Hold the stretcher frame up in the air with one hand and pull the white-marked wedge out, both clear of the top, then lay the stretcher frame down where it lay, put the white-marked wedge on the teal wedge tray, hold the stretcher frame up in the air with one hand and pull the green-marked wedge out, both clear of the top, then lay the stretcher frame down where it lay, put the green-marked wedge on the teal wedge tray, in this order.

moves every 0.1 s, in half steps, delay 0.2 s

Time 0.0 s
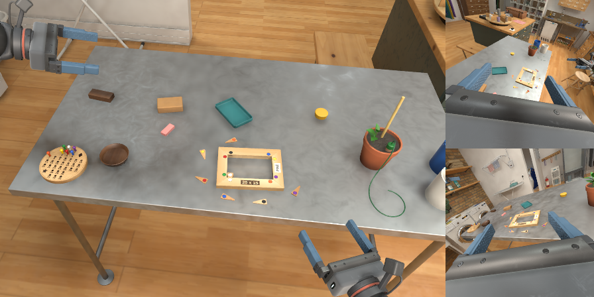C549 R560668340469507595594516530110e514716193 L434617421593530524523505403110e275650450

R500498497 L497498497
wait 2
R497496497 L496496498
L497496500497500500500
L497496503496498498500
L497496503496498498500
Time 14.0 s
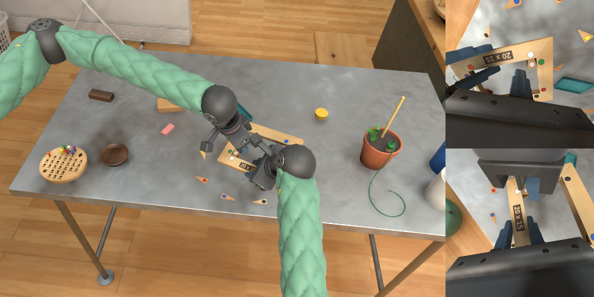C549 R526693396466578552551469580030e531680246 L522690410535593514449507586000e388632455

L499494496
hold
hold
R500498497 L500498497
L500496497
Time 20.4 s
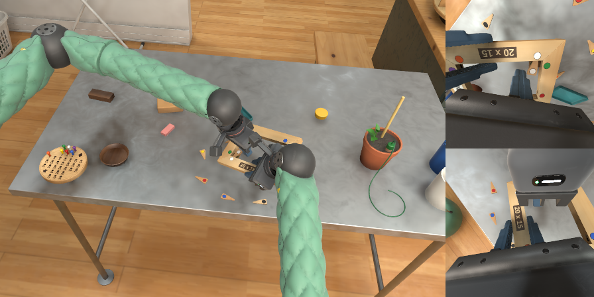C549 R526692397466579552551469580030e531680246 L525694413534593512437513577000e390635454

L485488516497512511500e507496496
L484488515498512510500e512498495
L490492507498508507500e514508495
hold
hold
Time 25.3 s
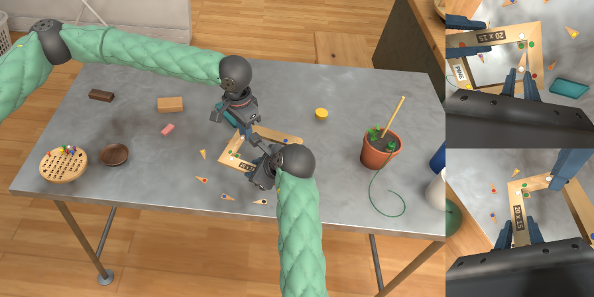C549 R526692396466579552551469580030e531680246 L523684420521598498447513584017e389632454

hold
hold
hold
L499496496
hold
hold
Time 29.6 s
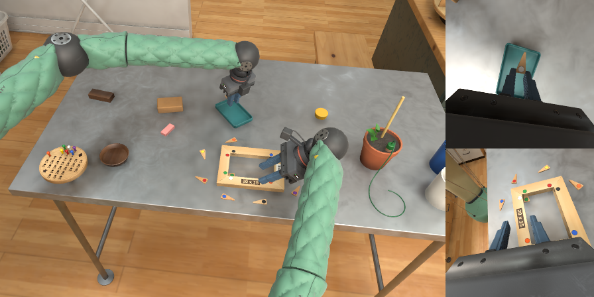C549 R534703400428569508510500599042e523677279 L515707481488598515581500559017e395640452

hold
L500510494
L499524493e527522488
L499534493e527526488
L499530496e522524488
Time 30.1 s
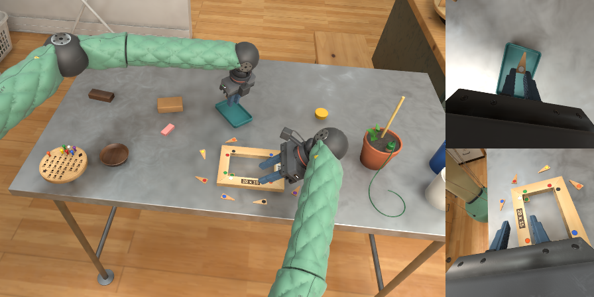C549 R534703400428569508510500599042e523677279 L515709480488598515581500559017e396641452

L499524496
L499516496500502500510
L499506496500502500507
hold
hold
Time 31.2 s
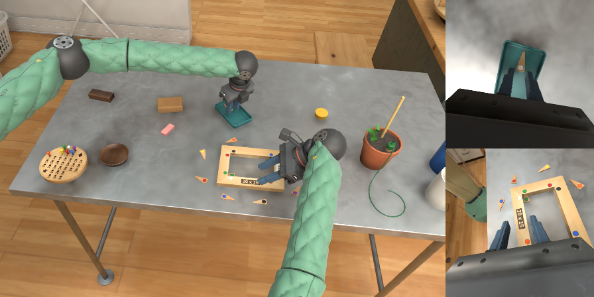C549 R533705400428569508510500599042e523678279 L515712480489598515581500558024e396643452

R493536498 L497426462502476482500e490480504
R497522497500500500460 L498432453502476482500e487484504
R500508497500500500460 L497438446499476482500e487488504
R500500497500500500460 L497446440498476483500e491490502
R499498499501500499469 L496452436498476483500
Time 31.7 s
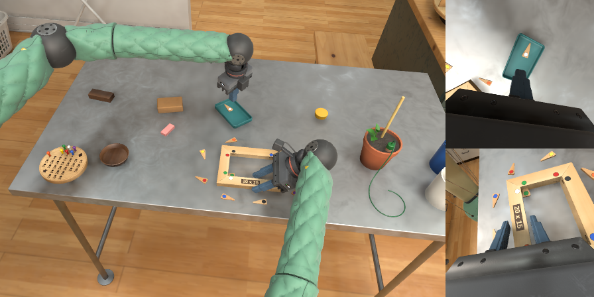C549 R530715400427568507510501599041e521683279 L515694471499599516569489571000e388635455

R497494497 L494460432498476483500
R497484497 L493466428497476481500
R500470497501502499500 L492470426497476481500
R501458499505512493500 L492474423495478483500e491502502
R503456500509520486500 L495480421495478483500e500502500
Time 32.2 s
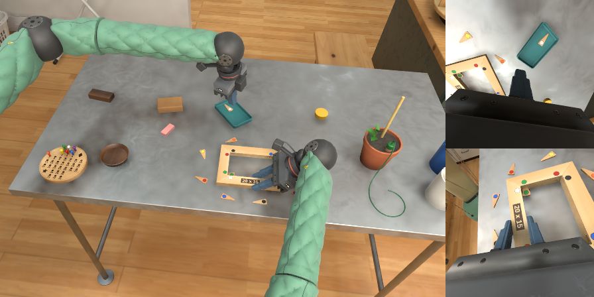C549 R530714400428569507510500599030e521683279 L514684455512598515549481585000e381632457

R500456500513526482500 L495486421494478481500e499506501
R499456499513526482500 L493492422494478481500
R497456497515526484500 L492500423492478483500
R495456494515526484500 L492506420492478483500
R492460491515526484500 L493516425491478481500
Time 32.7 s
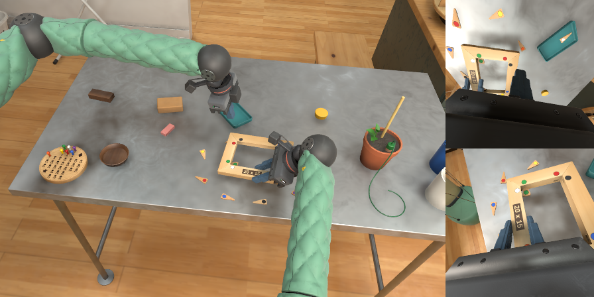C549 R530702401443577528530488594030e527680265 L512681433526595515525478594000e375631459

R489460488515528484500 L497524429491478484500
R485464484515528484500 L514522444493486490500e533516491
R485468481513524485500 L534510458
R491480487509514492500 L545502464
R497490494 L545506469
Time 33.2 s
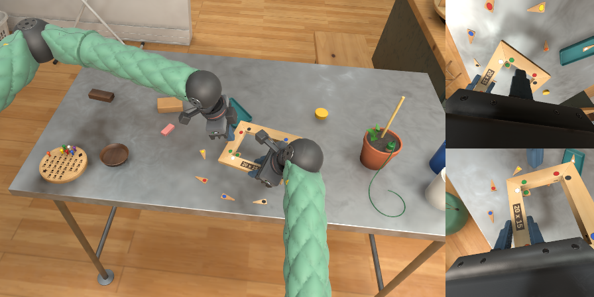C549 R527694398464579549549471582030e531679249 L515686418535593514509482598000e378634458

L536522492503506500500
R499496499 L525538515504512502500
L512530516504512502500
hold
hold
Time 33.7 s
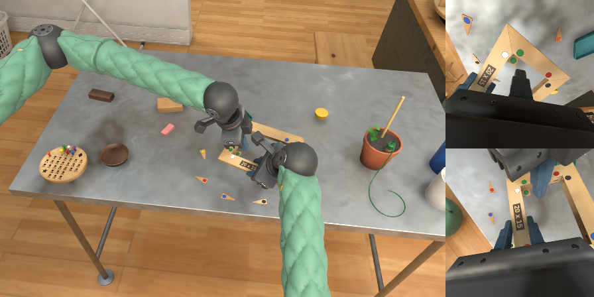C549 R527693398466579551550470581030e531679248 L523693417534593513516480597000e386637456

L499494496
L499498496501502499500
L490504498507512502500
L480510499511524503500e500500500
R499496496 L477508499510524502500e494504503
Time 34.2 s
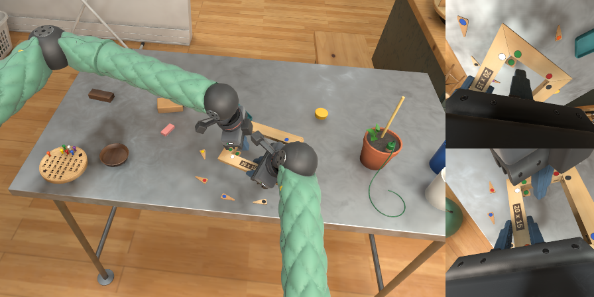C549 R527693398466579551550470581030e531679248 L522693417535593514519478596000e385638456

L478506496507516502510e499508501
L486502497500498500509e503512500
L496498498493480498511e513512496
L501496499487470495500
L503496500486464494513
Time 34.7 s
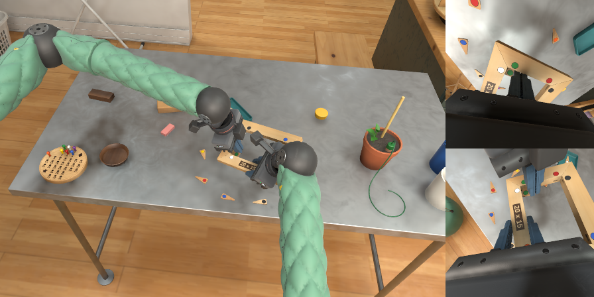C549 R527693398465579550549470582030e531679248 L519695417536592515525475594002e382637457

L501496499485462495500
L501496499486466497500
L506492500
L511490503500498500489
L510492502504510502500e520498492
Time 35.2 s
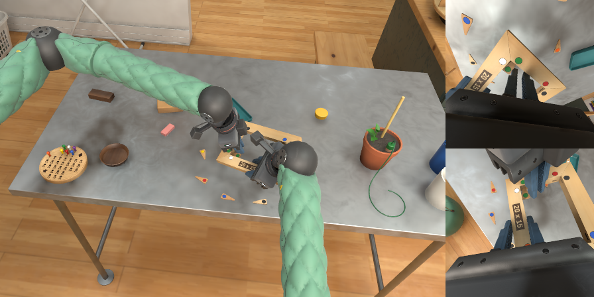C549 R527693398465579550549470582030e531679248 L520695417536592514499485599012e383639457

R500496497 L506494497506516503500
L500496494506512503500
hold
hold
L500496497
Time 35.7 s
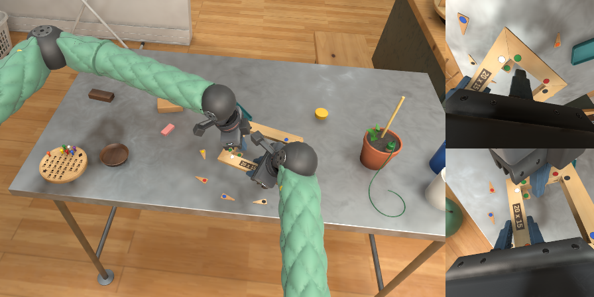C549 R527693398466579551550470581030e531679248 L522694418535593515508481598000e385638456

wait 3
L496500493497502500500
L491502490
L483504491497500500500
L480504494500500500510
L486502497500498500507
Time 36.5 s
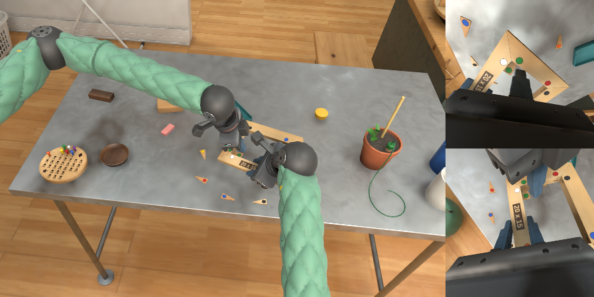C549 R527693398466579551550470581030e531679248 L520695417535593513508483598000e383638457

L494500497
L497498497499498501500
L499498499497496500500
R503494497 L503496500500500500500
L507494505504506502495
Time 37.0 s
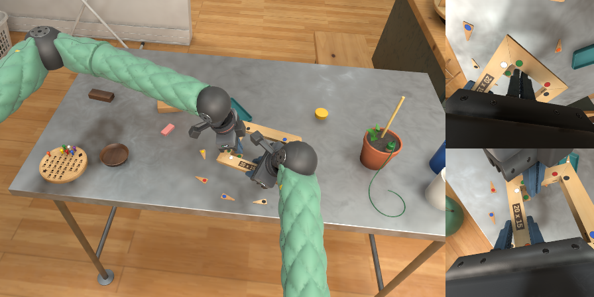C549 R527693398465579550549470582030e531679248 L519695417535593513507484598004e382639457

L511492503506514503500
L513490502506518503500
L509492498504512502500
hold
hold
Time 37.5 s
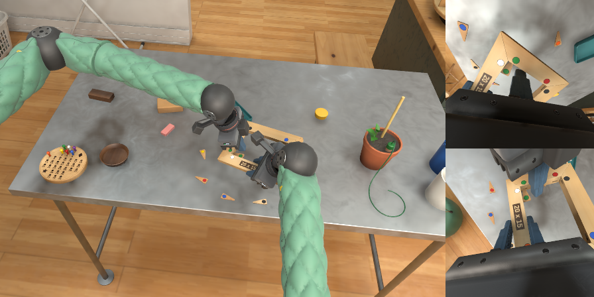C549 R527693398466579551550470581030e531679247 L521695418535593512517481597000e384639457

hold
L509496492504510502500
L520494484507518502500e536498486
L526492478508522503500
L522494477508522503500
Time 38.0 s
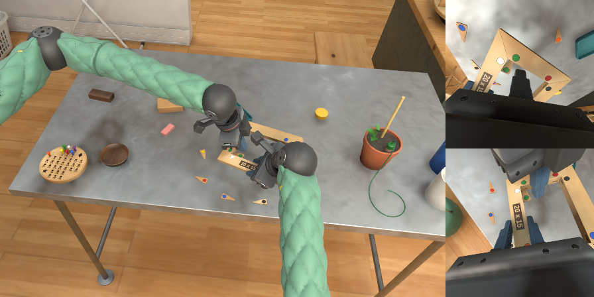C549 R527693398466579551550470581030e531679247 L523694417535593512522479595000e385638456

L510504472511526503500
L498514469511532503500
L488514475511528503500
L485508489507520502500
L493498504
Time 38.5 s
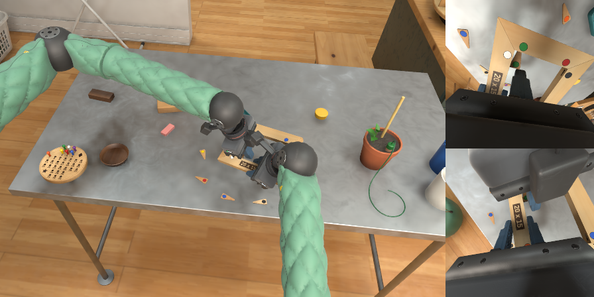C549 R527693398466579551550470581030e531679248 L525697410535593512545472584000e390637454

L499494514499496499500
L503494519494484500500e510504496
L503494521492476497500
L501492521489472497500
L499494520489472497500
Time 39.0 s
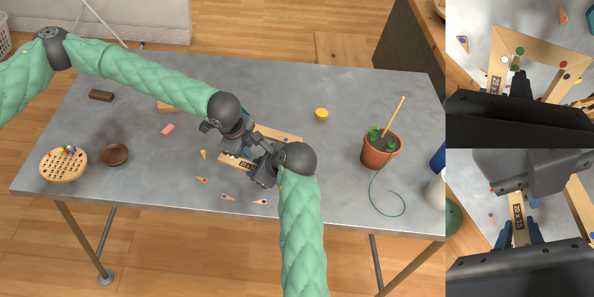C549 R527693398466579551550470581030e531679248 L525696413535593512543473586000e389637455

L507492513493476498500
L514490503496484498500
L510488488497488500500
L499490479497490500524
L493490474497490500500
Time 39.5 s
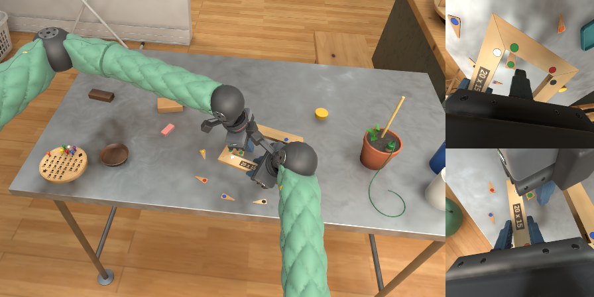C549 R527693398466579551550470581030e531679247 L527695416535593512523479595000e390638455

L492492477496490498500
L496494484
L499496493
hold
L499496499500498500500
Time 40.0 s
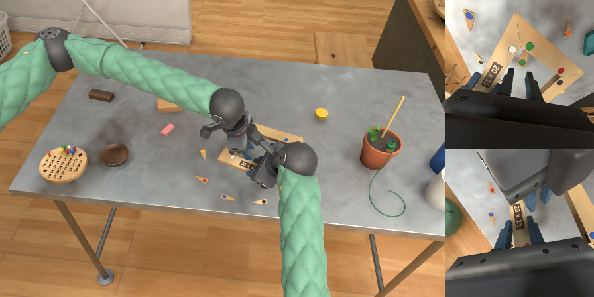C549 R527693398466579551550470581030e531679248 L526694412534593512517481597024e390638454

hold
hold
L499496496
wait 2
L490502498499502501500
L480504499e493510504
L480504502497502500500e494506503
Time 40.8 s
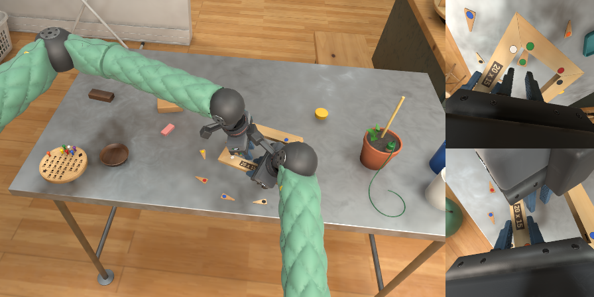C549 R527693398466579551550470581030e531679247 L526694412534593513516481597024e390638454

L486500502e500504500
Le509512498
hold
hold
L499498499500500500476
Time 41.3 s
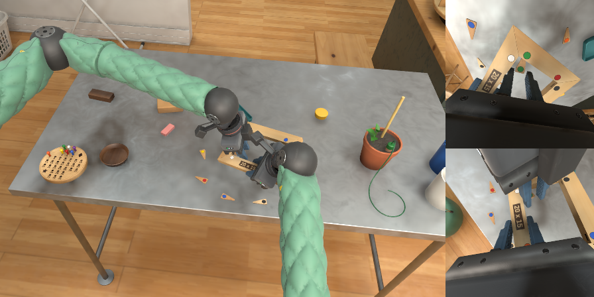C549 R527693398466579551550470581030e531679248 L523695413534593510518483597024e387638456

hold
hold
hold
hold
L503496494
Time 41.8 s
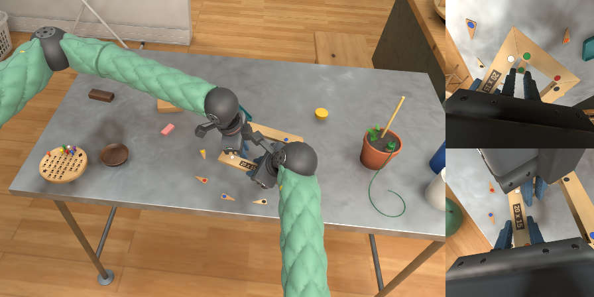C549 R527693398466579551550470581030e531679248 L523695413534593510518483597017e387638456

L509494495
L514490492
L516484491
L503462492
L483448496
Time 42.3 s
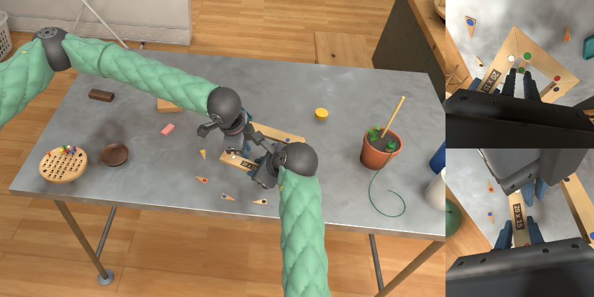C549 R528692397467579552551469580030e532679247 L524695413534594510518483597017e388638455

R497494497501500499500 L479458498
R497494497 L489482497
L500494497501500501500
R503498497 L503498497
hold
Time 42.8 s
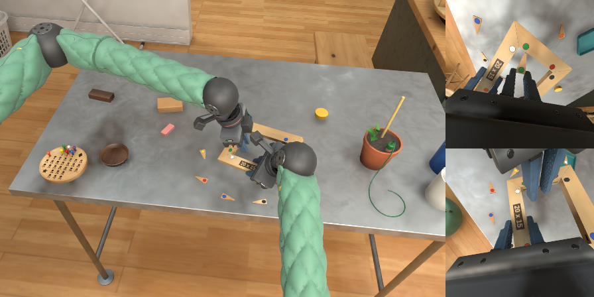C549 R527692398466579551550469581030e531679247 L522687413534593510518483597017e387635456

hold
hold
R497494497
L499496499
R497496497
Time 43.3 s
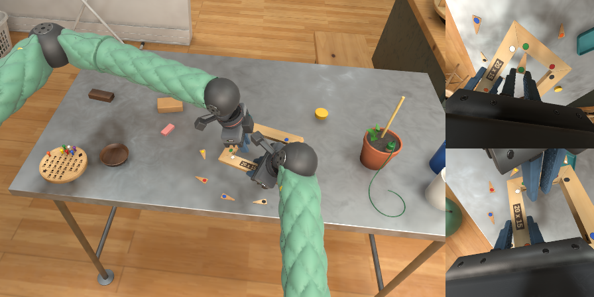C549 R527693398466579551550469581030e531679247 L523687413534593511518482597017e387635455

hold
hold
hold
R506508503495488507500 L481482506504514504500e497490500
R510520507488476514500 L468470519510528507500e489484502
R509530510487470518500 L465466535512536510500
